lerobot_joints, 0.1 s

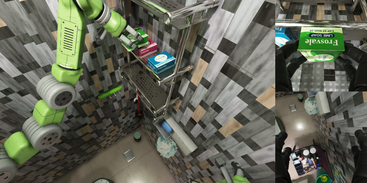R joints 8 57 65 7 136 150 133, 675 -206 1381, 28 24 -93, 94 -25 23, 126, tips 18 -74 147, 18 74 147, -18 74 147, -18 -74 147. L joints 17 85 37 27 139 139 28, 712 336 1576, 66 -1 -75, 0 100 0, 58, tips 18 37 147, 18 -37 146, -18 -37 146, -18 37 146. Torso joints 835. Camera 465 -111 1892, 29 52 -80, 85 -53 -3
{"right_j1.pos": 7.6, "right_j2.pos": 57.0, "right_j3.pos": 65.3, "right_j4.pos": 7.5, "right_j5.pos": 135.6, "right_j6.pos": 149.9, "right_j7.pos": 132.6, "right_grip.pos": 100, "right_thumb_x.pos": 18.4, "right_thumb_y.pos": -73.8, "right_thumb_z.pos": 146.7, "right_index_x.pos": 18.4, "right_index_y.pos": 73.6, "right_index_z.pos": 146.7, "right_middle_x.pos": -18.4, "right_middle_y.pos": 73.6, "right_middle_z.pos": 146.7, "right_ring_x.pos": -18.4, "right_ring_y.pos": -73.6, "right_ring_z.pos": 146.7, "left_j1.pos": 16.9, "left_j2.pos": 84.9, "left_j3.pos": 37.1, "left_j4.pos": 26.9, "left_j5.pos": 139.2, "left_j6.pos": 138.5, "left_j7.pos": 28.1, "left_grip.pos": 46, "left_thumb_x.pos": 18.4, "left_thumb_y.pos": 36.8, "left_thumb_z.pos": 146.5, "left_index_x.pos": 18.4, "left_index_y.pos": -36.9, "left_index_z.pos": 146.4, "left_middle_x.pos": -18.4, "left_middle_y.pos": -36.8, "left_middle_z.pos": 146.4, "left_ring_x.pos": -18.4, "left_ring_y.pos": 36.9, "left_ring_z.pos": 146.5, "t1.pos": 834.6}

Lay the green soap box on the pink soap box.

{"right_j1.pos": 7.7, "right_j2.pos": 56.2, "right_j3.pos": 66.5, "right_j4.pos": 7.4, "right_j5.pos": 135.4, "right_j6.pos": 150.2, "right_j7.pos": 132.3, "right_grip.pos": 100, "right_thumb_x.pos": 18.4, "right_thumb_y.pos": -73.8, "right_thumb_z.pos": 146.7, "right_index_x.pos": 18.4, "right_index_y.pos": 73.6, "right_index_z.pos": 146.7, "right_middle_x.pos": -18.4, "right_middle_y.pos": 73.6, "right_middle_z.pos": 146.7, "right_ring_x.pos": -18.4, "right_ring_y.pos": -73.6, "right_ring_z.pos": 146.7, "left_j1.pos": 15.6, "left_j2.pos": 92.2, "left_j3.pos": 26.0, "left_j4.pos": 24.5, "left_j5.pos": 145.6, "left_j6.pos": 127.1, "left_j7.pos": 35.6, "left_grip.pos": 34, "left_thumb_x.pos": 18.4, "left_thumb_y.pos": 30.2, "left_thumb_z.pos": 145.8, "left_index_x.pos": 18.4, "left_index_y.pos": -25.9, "left_index_z.pos": 144.8, "left_middle_x.pos": -18.4, "left_middle_y.pos": -25.7, "left_middle_z.pos": 144.8, "left_ring_x.pos": -18.4, "left_ring_y.pos": 25.5, "left_ring_z.pos": 144.8, "t1.pos": 836.7}
